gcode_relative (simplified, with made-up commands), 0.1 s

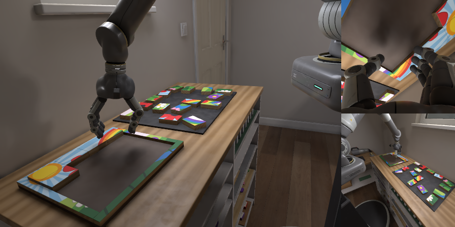R 695 -39 88, 15 3 -99, 96 26 15, 73, tips 0 -49 176, 30 48 178, 0 47 178, -30 47 178. Base. Camera 448 625 385, 10 -93 -36, -99 -7 -8

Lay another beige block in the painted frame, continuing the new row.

G91 G1 X-18.5 Y-26.2 Z0.0 A-0.2 B0.7 C6.6 S73.6
